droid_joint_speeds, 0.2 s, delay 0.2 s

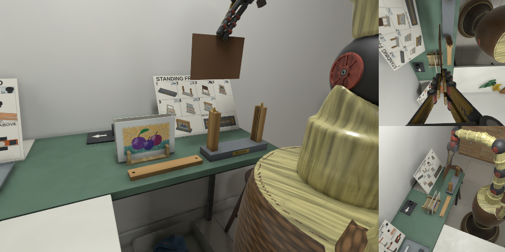R joints 40 8 3 99 28 81 -118, 482 -206 1225, 18 46 -87, -94 33 -2, 3. Torso joints 211. Base. Camera 16 414 1163, 66 -67 -35, -71 -71 3

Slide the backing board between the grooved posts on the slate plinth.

[0.25, 0.05, 0.15, 0.13, -0.05, -0.19, -0.35, 1.00, 0.000, 0.000, 0.000, 0.00]
